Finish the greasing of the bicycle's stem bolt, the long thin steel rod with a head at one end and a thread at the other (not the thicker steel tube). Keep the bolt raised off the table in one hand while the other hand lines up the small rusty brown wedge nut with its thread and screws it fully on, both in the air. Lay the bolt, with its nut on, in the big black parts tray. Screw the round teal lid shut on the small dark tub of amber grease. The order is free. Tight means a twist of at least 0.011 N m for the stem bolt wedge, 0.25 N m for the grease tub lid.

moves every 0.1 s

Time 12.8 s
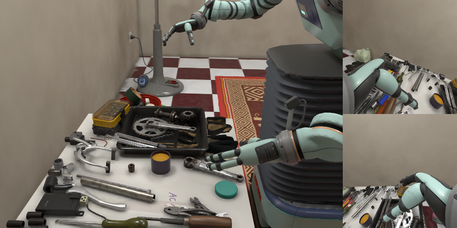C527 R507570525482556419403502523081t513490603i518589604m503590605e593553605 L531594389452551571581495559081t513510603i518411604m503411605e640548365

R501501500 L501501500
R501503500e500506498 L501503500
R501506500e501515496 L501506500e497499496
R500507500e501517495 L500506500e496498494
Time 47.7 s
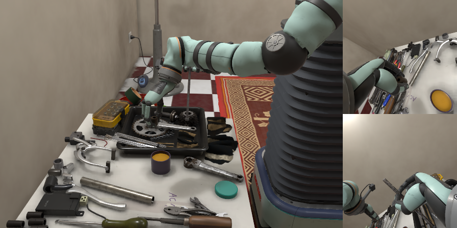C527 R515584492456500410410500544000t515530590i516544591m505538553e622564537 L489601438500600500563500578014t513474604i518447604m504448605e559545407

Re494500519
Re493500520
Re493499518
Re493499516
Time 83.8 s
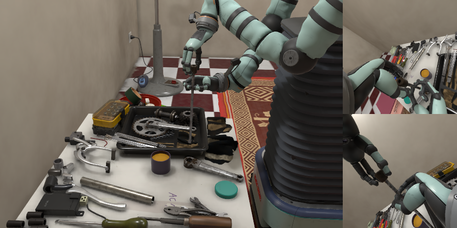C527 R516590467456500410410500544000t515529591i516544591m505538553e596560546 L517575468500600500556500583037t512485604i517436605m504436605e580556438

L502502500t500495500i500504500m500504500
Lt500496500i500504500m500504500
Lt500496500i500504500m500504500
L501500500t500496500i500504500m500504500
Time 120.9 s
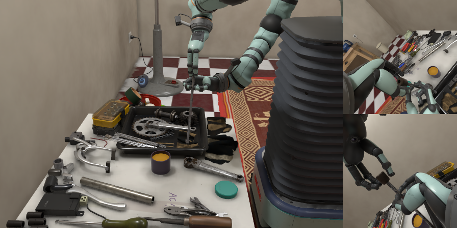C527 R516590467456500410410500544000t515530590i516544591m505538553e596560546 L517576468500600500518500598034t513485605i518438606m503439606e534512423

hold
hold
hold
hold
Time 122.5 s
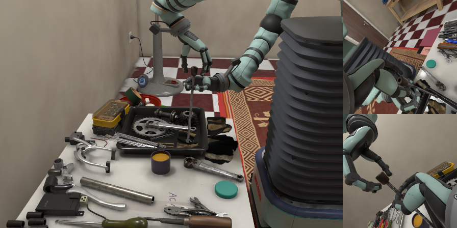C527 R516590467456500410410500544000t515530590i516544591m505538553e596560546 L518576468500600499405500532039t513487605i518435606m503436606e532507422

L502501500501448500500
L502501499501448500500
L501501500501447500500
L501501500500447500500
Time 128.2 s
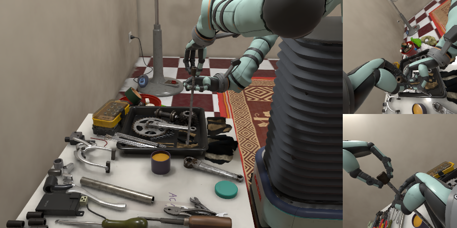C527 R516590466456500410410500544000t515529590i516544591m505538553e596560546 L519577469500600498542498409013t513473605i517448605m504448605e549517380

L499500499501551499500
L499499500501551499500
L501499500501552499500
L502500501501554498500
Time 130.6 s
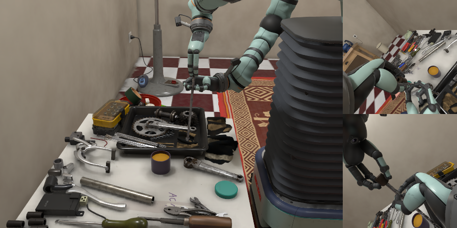C527 R516590466456500410410500544000t515529591i516544591m505538553e596560546 L518576468500600500518500598015t513474605i518447606m504447606e534511423

Lt500501500i500499500m500499500
Lt500502499i500498499m500498499
Li500497500m500497500
Lt500507500i500493500m500493500
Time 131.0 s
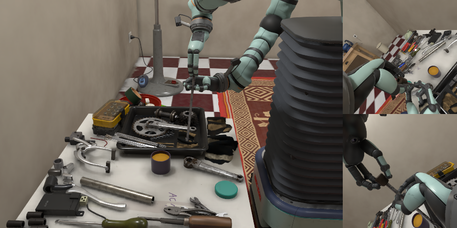C527 R516590467456500410410500544000t515529591i516544591m505538553e596560546 L518576468500600500518500598020t513477604i518444605m504444605e534511423

Lt500510500i500490500m500490500
hold
hold
hold
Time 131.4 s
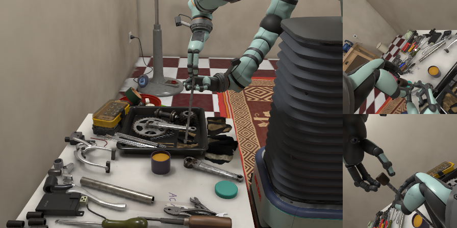C527 R516590467456500410410500544000t515529591i516544591m505538553e596560546 L518576468500600500518500598038t513486604i518435605m503435605e534511423

hold
hold
hold
L501500500500495500500
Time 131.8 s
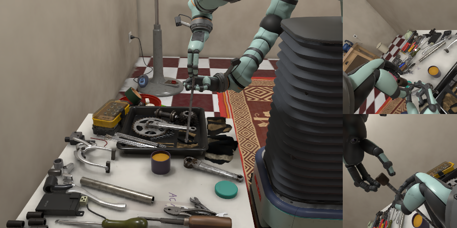C527 R516590467456500410410500544000t515529591i516544591m505538553e596560546 L518576468500600500517500599039t513486604i518435605m503435605e534511423

L501500500500481500500
L501501499500467501500
L501500499500456501500
L502500500500450500500
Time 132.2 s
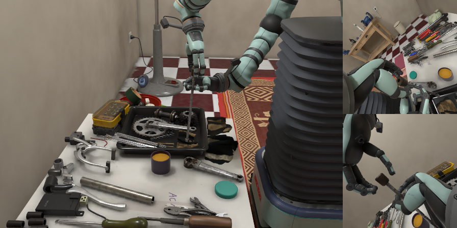C527 R516590467456500410410500544000t515529591i516544591m505538553e596560546 L518576468500600499463500593039t513486604i518435605m504435605e533507427

L502500500500447500500
L501500500500447500500
L501500500501447500500
L502500500501447500500
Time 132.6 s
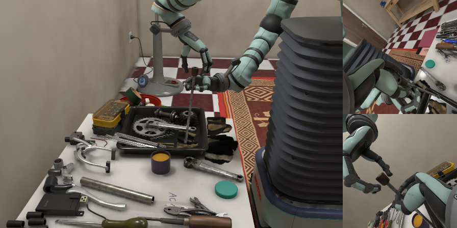C527 R516590467456500410410500544000t515529591i516544591m505538553e596560546 L518576468500600499407500536039t513486604i518435605m504435605e532506424

Ri501493497 L502501500500448500500
L501501500500448500500
L501501500501447500500
L501500500501447501500e507499454
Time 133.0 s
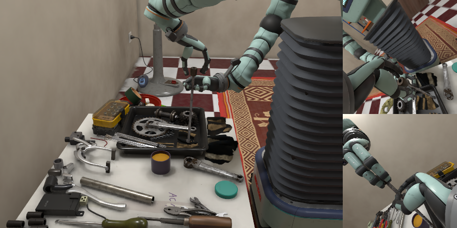C527 R516590466456500410410500544000t515530590i516545592m505538553e596560546 L519576468500600499410500457039t513486604i518435605m504435605e534507408

L501500500501447501500
L501501500501447500500
L501501500501447500500e511491462
L501501500501449501500
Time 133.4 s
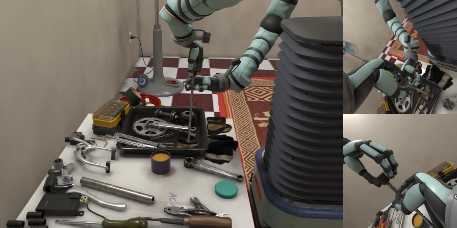C527 R516590466456500410410500544000t515530590i516545592m505538553e596560546 L518576469501600498469498405039t513486604i518435605m504435605e538505391

Rt502509495i502492494 L501500500501455502500
L501499500501461501500
L504500501501462500500e508505487
L504501502501460500500e519536482
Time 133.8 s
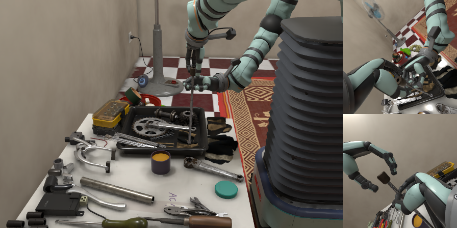C527 R516590466456500410410500544000t515530589i516545592m505538553e596560546 L519576469501600499530498405039t513486604i518435605m504435605e540500384

L500500501500456501500e522545488
L498500500500451502500
L499500500500447502500
L499500500499446502500
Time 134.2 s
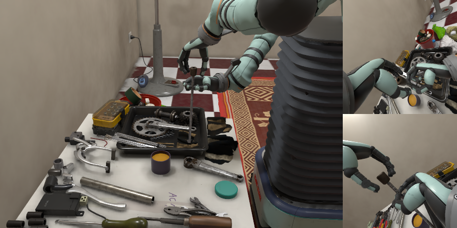C527 R516590466456500410410500544000t515530589i516545592m505538553e596560546 L518576469502600500587498451039t513486604i518435605m504435605e548519383

L499500500499446502500e506538532
L500500499499446502500
L501500499498447502500
L501500500498447501500
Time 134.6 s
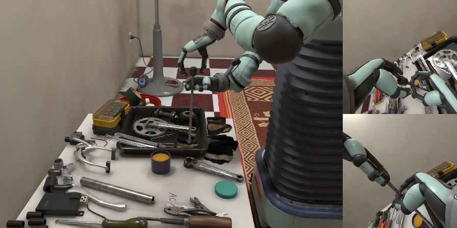C527 R516590466456500410410500544000t515530589i516545592m505538553e596560546 L517576468501600501595499531039t513486604i518435605m504435605e553536399

L500499502499448502500e556560573
L500499501499454502500e575555588
L504502497497462500500
L505504496497478499500
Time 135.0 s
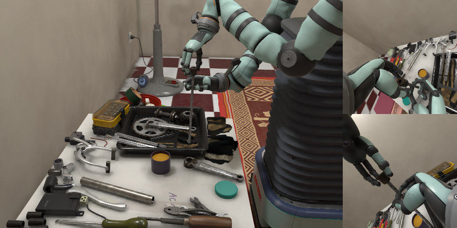C527 R516590467456500410410500544000t515530589i516545592m505538553e596560546 L517576469501600502559498581039t513486604i518435605m504435605e577556433

L503503498498493500500
L501501499498499501500
Rt501508497i502491495
hold
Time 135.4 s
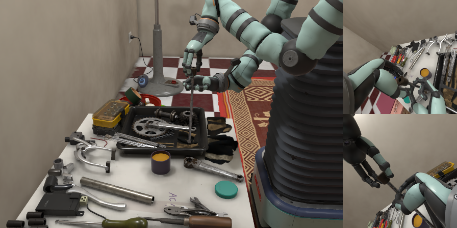C527 R516590466456500410410500544000t515530590i516545592m505538553e596560546 L517576468500600500556500583039t513486604i518435605m504435605e580556436

L501501500t500497500i500502500m500503500
Lt500494500i500505500m500505500
L500501500m500505500
L500502500t500495500i500505500m500505500
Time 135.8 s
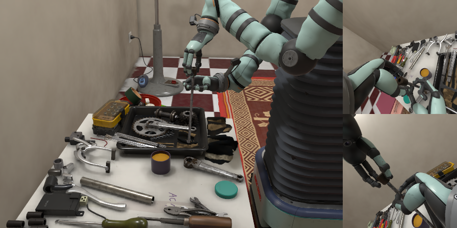C527 R516590467456500410410500544000t515530590i516545592m505538553e596560546 L517576468500600499556500583029t513481604i518440605m504440605e579556436

Lt500496500i500505500m500505500
Lt500496500i500505500m500505500
Lt500496500i500505500m500505500
Lt500496500i500505500m500505500
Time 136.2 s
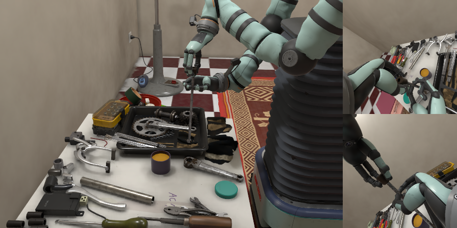C527 R516590467456500410410500544000t515530590i516545592m505538553e596560546 L517576468500600499556500583019t513477605i518445605m504446605e579556436

Lt500496500i500505500m500505500
Lt500496500i500505500m500505500
L501500500500502500500t500501500i500500499m500506500
L500500501500515500500t500493498i500504499m500502499e492501479
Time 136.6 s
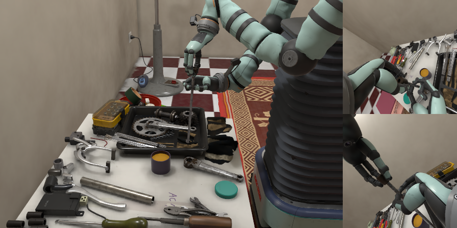C527 R516590467456500410410500544000t515530590i516545592m505538553e596560546 L517576468500600499560500580016t513477605i518448605m503450606e579556435

L500501501501531500500t501486496i499507498m500502498e481499456
L500501500501543500500t501482494i499509497m500502497
L501501500500550500500t501483494i499510496m500505497
L502501500500553499500i500511496
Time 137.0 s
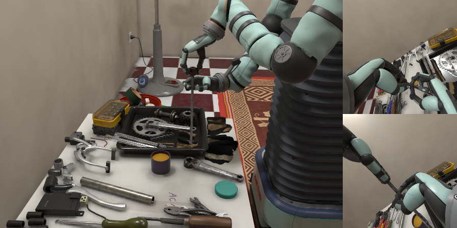C527 R516590466456500410410500544000t515530590i516545592m505538553e596560546 L517577469499600499597501526013t513474604i517448605m503449605e567551410

L502501500500554498500t501485495
L502500499501555498500
L502500499501554498500e480453455
L501500500501554499500
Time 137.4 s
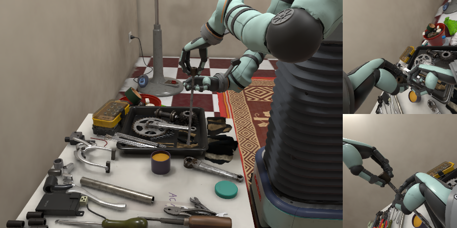C527 R516590466456500410410500544000t515530590i516545592m505538553e596560546 L518577469500600498584499446013t512474604i518449605m503449605e555531386

L501500500501554499500
L502500499501554498500
L501500498501553498500
L499499499501551499500
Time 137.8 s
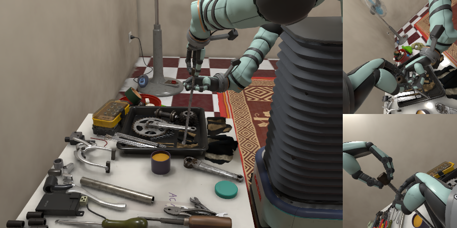C527 R516590466456500410410500544000t515530590i516545592m505538553e596560546 L518577469500600498519498402013t512474604i518449605m503449605e547514381

L498499499501551499500
L500499500501552499500
L501499501502553499500
L501500501501554499500
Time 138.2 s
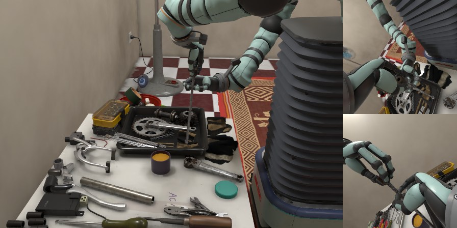C527 R516590466456500410410500544000t515530590i516545592m505538553e596561546 L518577468500600500444499417013t512474604i518449605m503449605e541512390

L501500501500554499500
Ri502491493 L501499501500554499500t503485495
L501499500500554500500
L501500500499554500500
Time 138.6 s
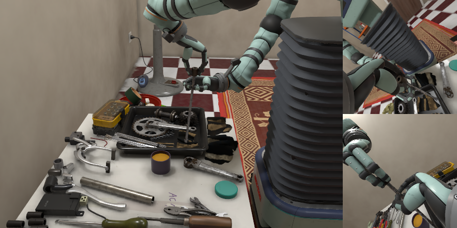C527 R516590467456500410410500544000t515529590i516544591m505538553e596561546 L518577468500600500401500484013t513474604i519449605m503449605e535512409

L501500500499553500500
L500500500500554500500
L500500500500554500500e498491530
L500500500499554500500
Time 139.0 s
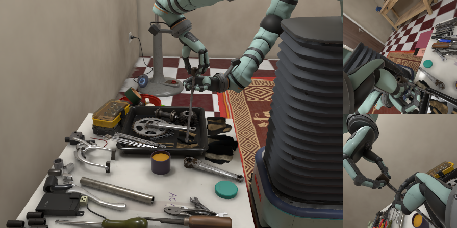C527 R516590467456500410410500544000t515529590i516544591m505538553e596560546 L518577468500600501421500561013t513474604i519448605m503449605e533510424

Ri501492496 L500500500499554501500
L500500500499554501500
L500500500500553500500e499498500
L500500501500548500500
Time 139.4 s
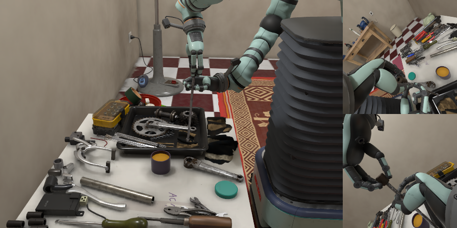C527 R516590467456500410410500544000t515529591i517544592m505538553e596560546 L517576468500600500489500599013t513474604i519448605m503449605e533510426

L500500501499540500500e500503492
L500501500499523500500
L500501500500508500500
Li498512495m501505498
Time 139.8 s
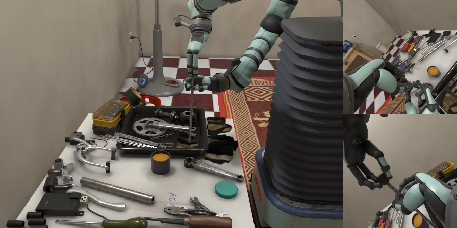C527 R516590467456500410410500544000t515529590i518544592m505538553e596561546 L517577468500600500518500598013t513474604i519448605m503449605e534511424

L501500500
Lt501488497i499510497m501504499
Lt500495499i500504499m500501500
Lt500500499i501500500m499500500
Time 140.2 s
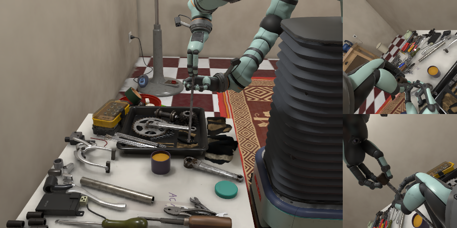C527 R516590467456500410410500544000t515529590i518544592m505538553e596561546 L517576468500600500518500598014t513475604i518448605m503449605e534511424

Lt500501500i501499500m499499500
Lt500501500i501498500m500498500
Lt500502500i500497500m500497500
Lt500504500i500494500m500493500
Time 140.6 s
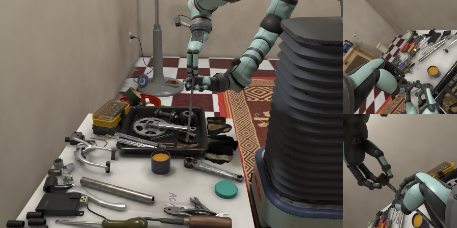C527 R516590466456500410410500544000t515529590i518544592m505538553e596561546 L517576468500600500518500598019t513477604i519445605m503446605e534511424

Lt500510500i500489500m500489500
Lt500508500i499491500
hold
Rt503509495i500491494
